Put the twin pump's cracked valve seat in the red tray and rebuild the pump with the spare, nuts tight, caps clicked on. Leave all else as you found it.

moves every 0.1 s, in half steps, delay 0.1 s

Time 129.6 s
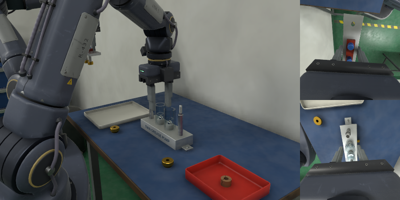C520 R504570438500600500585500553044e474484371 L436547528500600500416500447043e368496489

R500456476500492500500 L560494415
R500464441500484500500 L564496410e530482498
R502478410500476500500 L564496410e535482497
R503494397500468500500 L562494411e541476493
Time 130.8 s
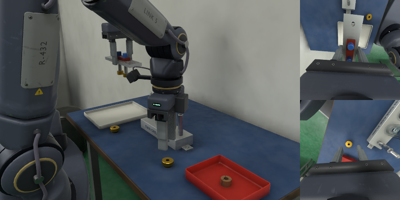C520 R506582394500600500539500592044e466480341 L478547472500600500416500446043e400480475

R498526494500494500500 L562500414
R499514498 L562502414
R498508501 L563502413e568492434
L564504415
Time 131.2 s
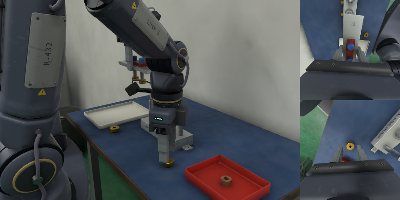C520 R506586393500600500537500593044e468481342 L492548453500600500415500447043e415477462

L561506417
L559512418
L550518429
L532526455
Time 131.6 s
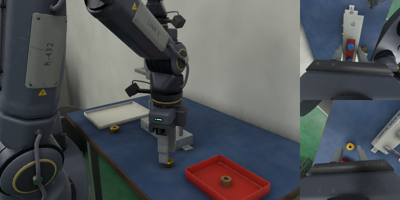C520 R506586393500600500537500593044e468481342 L505552436500600500415500447043e429478450

L516528478
L505526494
L500518500
L498512501
